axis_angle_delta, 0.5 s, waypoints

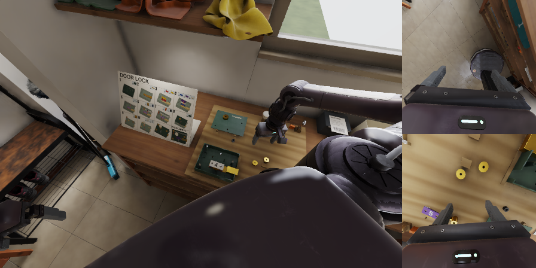R 289 -481 88, 0 1 -100, 44 90 1, 78. L 333 310 265, 0 0 -100, 0 -100 0, 110. Base. Head -30 56. Camera 115 -37 697, 49 -28 -83, -50 -86 0

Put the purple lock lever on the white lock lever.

right position: -1.3 -13.5 -1.3; rotation: -0.01 0.01 -1.00 34.8
left position: 0.0 0.0 0.0; rotation: -0.27 0.96 0.11 0.1
base: 0.0 0.0 0.0
head: 0.1 0.0
